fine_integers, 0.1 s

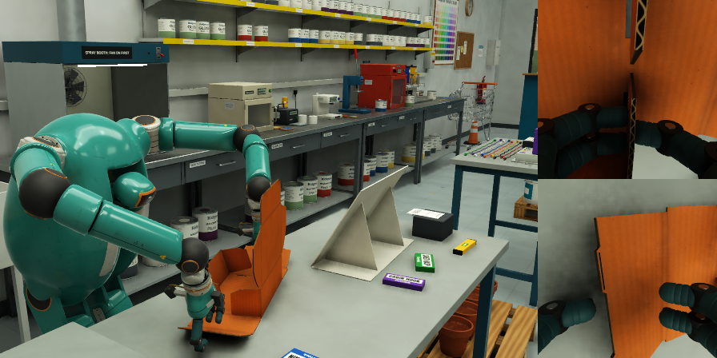R 497 -254 823, -2 37 -93, -7 92 37, 50, tips 0 -34 131, 12 33 132, -12 33 132. L 502 125 834, 12 2 -99, -9 100 0, 0, tips 0 10 128, 12 -6 129, -12 -6 129. Base. Camera 990 -1254 1438, -33 92 -23, 94 34 1
49698,-25369,82335,1220,-30726,-5959,4955,0,-3378,13090,1151,3271,13208,-1151,3303,13214,50224,12483,83400,-1404,30154,157,0,0,957,12779,1152,-559,12918,-1152,-564,12920,0,0,0

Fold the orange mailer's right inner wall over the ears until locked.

49559,-23899,82541,1209,-30704,-6086,5003,0,-3411,13115,1151,3333,13209,-1151,3340,13210,49914,12585,82393,-1406,30258,222,0,0,-227,12146,1152,366,12478,-1152,348,12506,2,5,-1
